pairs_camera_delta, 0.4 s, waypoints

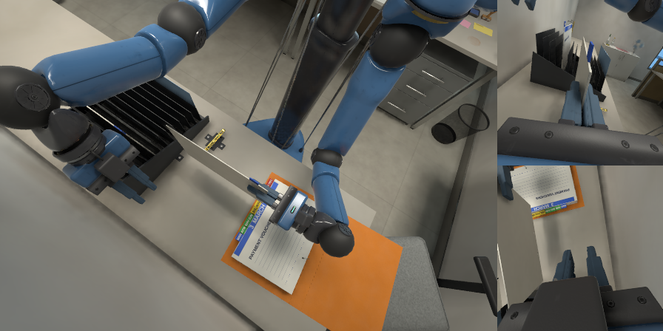R -210 50 438, 32 59 74, -54 76 -37, 22. L 13 53 549, -83 -52 21, 56 -80 24, 6. Base. Camera 760, 11 -37 -92

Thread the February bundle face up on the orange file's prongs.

R: position x=+4 y=+2 z=+5 | L: position x=-56 y=+72 z=-19 rotation rx=-5.1 ry=+0.7 rz=-1.6 grip=-6 | base forward=+0 left=+0 turn_left=+0.0
